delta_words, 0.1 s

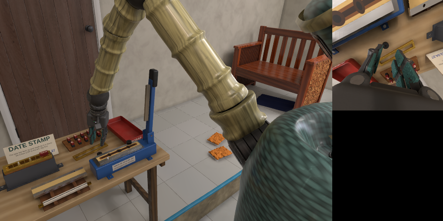R -308 598 869, -16 98 10, -99 -16 4, 34. Base. Camera 695, 0 46 89, 100 0 0

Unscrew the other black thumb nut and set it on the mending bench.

R right 11 up 23 tipnear 2 cw 25 tipleft 8
